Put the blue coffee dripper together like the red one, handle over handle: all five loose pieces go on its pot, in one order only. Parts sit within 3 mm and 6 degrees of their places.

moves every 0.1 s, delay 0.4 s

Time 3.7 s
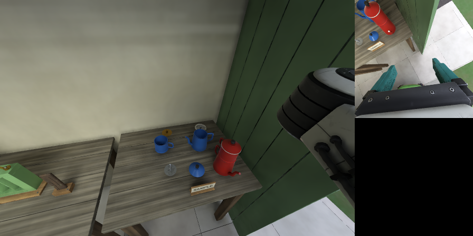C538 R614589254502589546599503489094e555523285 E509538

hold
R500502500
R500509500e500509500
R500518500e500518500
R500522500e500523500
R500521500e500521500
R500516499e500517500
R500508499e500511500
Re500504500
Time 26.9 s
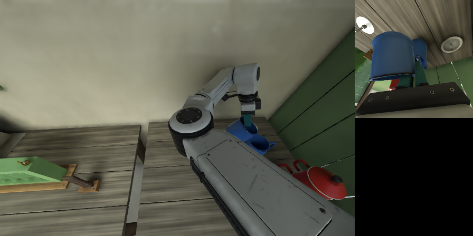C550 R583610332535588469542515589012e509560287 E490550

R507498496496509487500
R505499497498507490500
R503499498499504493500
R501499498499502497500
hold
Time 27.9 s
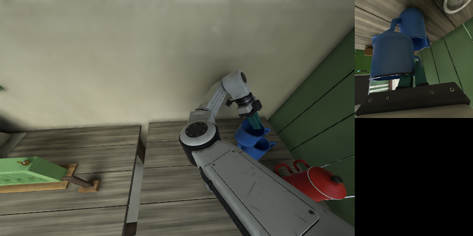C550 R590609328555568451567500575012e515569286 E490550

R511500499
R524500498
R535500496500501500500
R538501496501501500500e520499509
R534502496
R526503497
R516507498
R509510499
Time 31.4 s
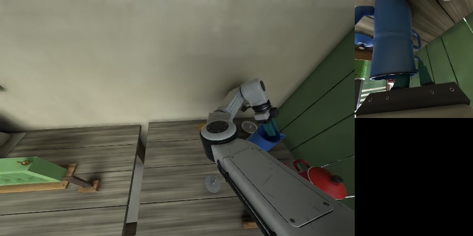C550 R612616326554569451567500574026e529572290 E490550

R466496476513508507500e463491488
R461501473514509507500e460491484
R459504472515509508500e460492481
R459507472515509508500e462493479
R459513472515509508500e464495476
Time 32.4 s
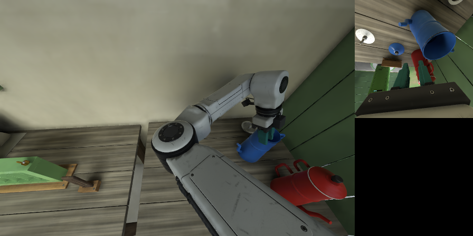C550 R584605306531591472582490557026e498562278 E490550

R469524480514509508500
R469525481515509509500
R470526481515509508500
R470527481515508508500
R471527481515508508500
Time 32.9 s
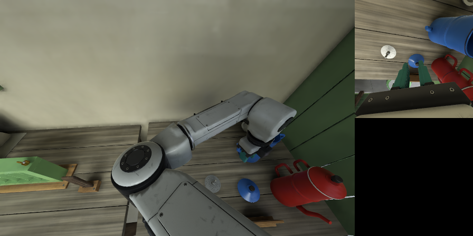C550 R566617294513599495591489539026e483561264 E490550

R473526482514508508500
R478521485511507506500
R484516489508505504500
R491509494505502503500
hold
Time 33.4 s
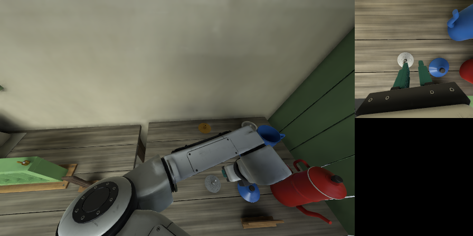C550 R550631284500597522597495522026e472560246 E490550

hold
hold
hold
hold
hold
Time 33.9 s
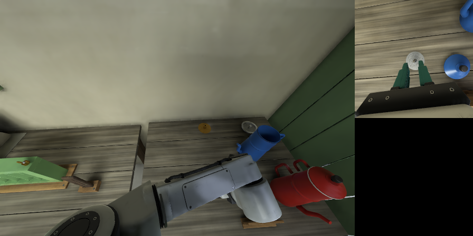C550 R543639279495593535599500514026e469559238 E490550

R500510502
R500520504
R500523505
R500521505
R499517504
R500513502
R500506501499500500500
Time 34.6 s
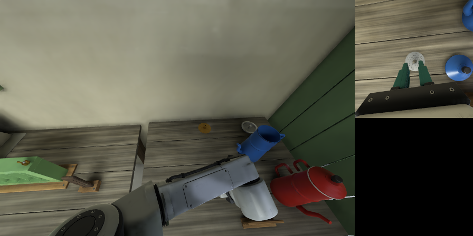C550 R543644280495593535599500514026e470563238 E490550

R500501500
hold
hold
R500500500
hold
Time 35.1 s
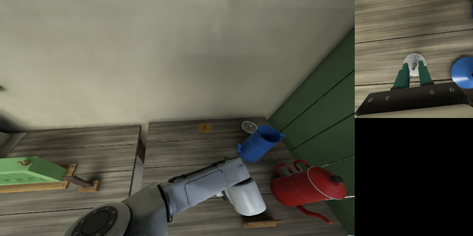C550 R543651281495594534599500514026e472565239 E490550

hold
R500500500500500500474
hold
hold
hold
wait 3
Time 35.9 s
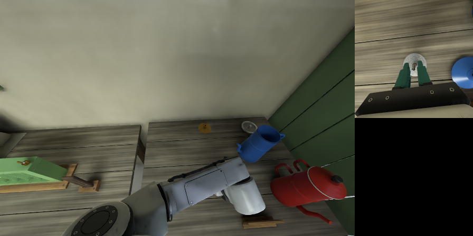C550 R543651281495594534599500514017e472565239 E490550

hold
R500493500e498499497
R500483500
R505472503500502500500
R513464508500505500500
R521459514500507500500
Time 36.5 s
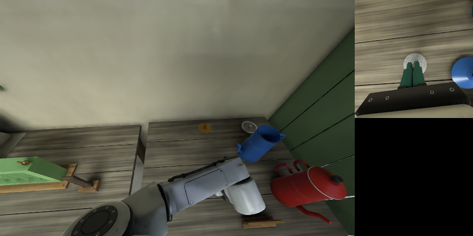C550 R543651281495594534599500514006e472565239 E490550

R526458517500508500500e509486532
R529458519501510500500
R530458520501510500500
R530459520500510500500
R530459520500511500500
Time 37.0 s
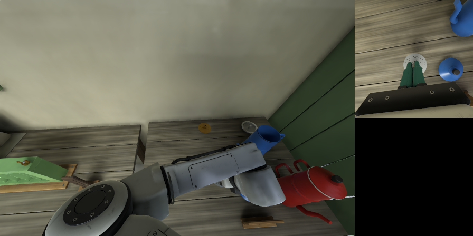C550 R549633286497594535600500507006e471558246 E490550

R531460521500512500500
R533462522500513499500
R535465524500513499500
R537468525501512500500
R540475526501510500500
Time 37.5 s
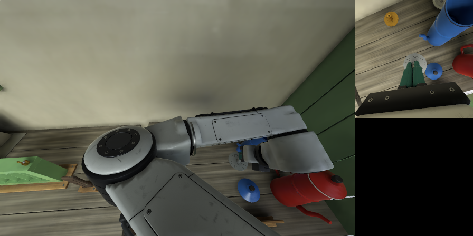C550 R565611296504594535599500487006e480547266 E490550

R541482527500509500500
R537490525500507500500
R529497519501506499500
R519501512501504499500
hold
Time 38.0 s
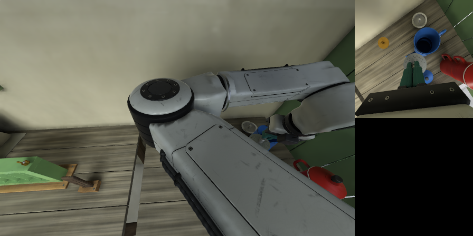C550 R585595310512594533594500466006e494537283 E490550

R502500502
hold
hold
hold
R499499499
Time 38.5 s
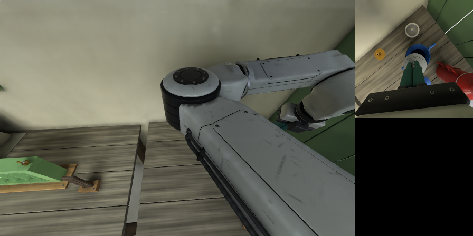C550 R596593317514594532591500459006e505536291 E490550

hold
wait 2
R508501505
R515504510
R515510510
R510515507
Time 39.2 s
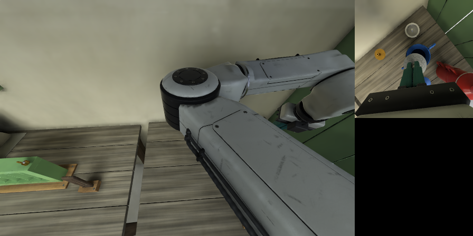C550 R596593317515593532591500459006e505536290 E490550

R506522504
R502529501
R500531499
R500531499
R500528500
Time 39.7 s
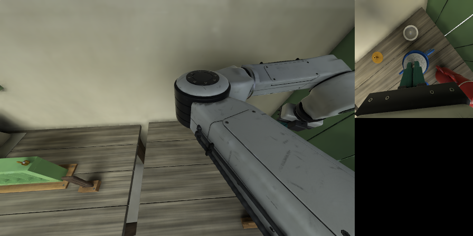C550 R601599321514594532591500459006e510539293 E490550

R500524500
R500518499
R500513499
R500511500
R500510500
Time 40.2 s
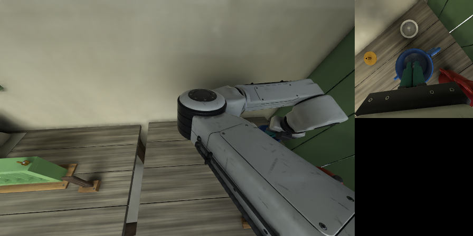C550 R601615321514594532591500459006e512548292 E490550

hold
R500501500
hold
hold
hold
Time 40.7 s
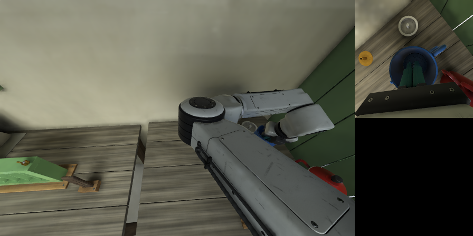C550 R602622321515593532591500459006e512553291 E490550

hold
hold
R500500500500500500518
hold
hold
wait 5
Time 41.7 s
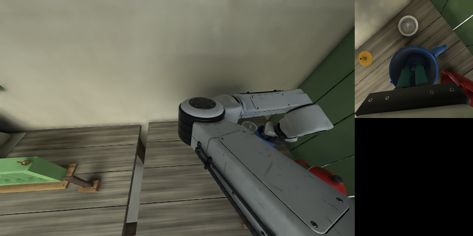C550 R602622322515594532591500459019e512553291 E490550

R500488499
R500475499
R500466500
R498464502
R487469510500499500500
R473478520500498500500
R462491527500497500500
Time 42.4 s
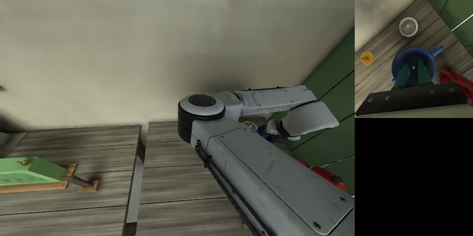C550 R602617321515593532591500459024e512550292 E490550

R457503531499496500500
R457514531499496500500e477502484
R459522530500497500500e481506485
R461528528500497501500e485513486
R463532526500496501500
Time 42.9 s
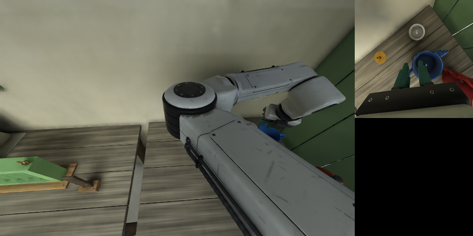C550 R592604329514593533592500462024e504542289 E490550

R465536525500496500500
R467537524500496500500
R467538523500495500500
R469539522501496500500
R470540521501496500500
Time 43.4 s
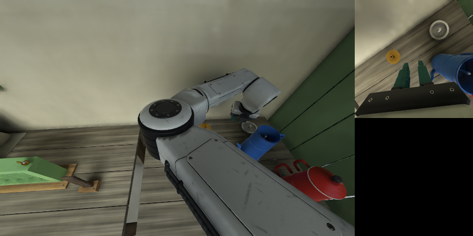C550 R570616344511594533595500468024e495548281 E490550

R472538520500496500500
R478531516500497501500
R484523511
R492512506500499500500
hold
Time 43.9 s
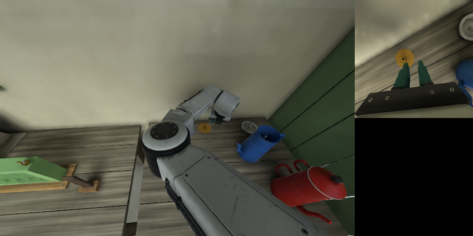C550 R552637357509594533597500475024e495559277 E490550

hold
hold
hold
hold
hold
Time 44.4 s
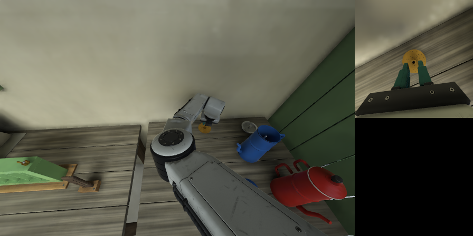C550 R545647362507594533598500479024e498565277 E490550

R500510502501500500508e504502502
R500520504
R501524505
R501521505
R500517503
R500512502
R500506501
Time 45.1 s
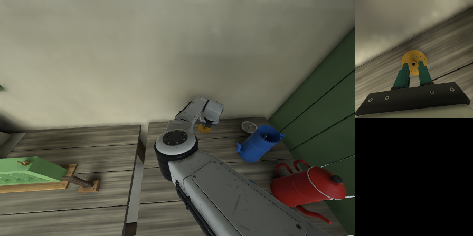C550 R545653363507594534598500479030e500567278 E490550

hold
hold
hold
hold
hold
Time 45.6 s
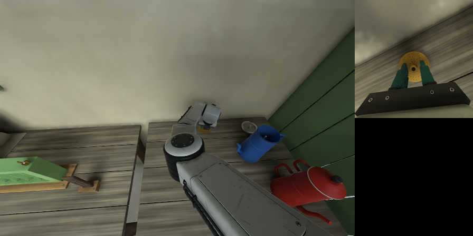C550 R545660365507594534598500479032e504571278 E490550

hold
R500500500500500500468
hold
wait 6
R500494500
R500483500
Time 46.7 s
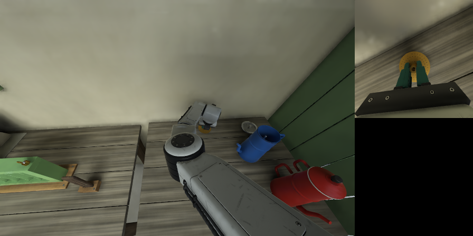C550 R545660365507594534598500479017e504571278 E490550

R505471496
R512462490500501500500
R520458485500503500500e485476502
R525457481500503500500
R528458479499503500500
R528457478499504500500
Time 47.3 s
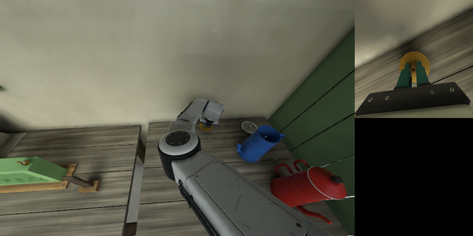C550 R546651363507594534598500479017e502568278 E490550

R529458478499504500500
R529458478500504500500
R531459478500504500500e502476509
R532461476500505500500
R534465474499505500500
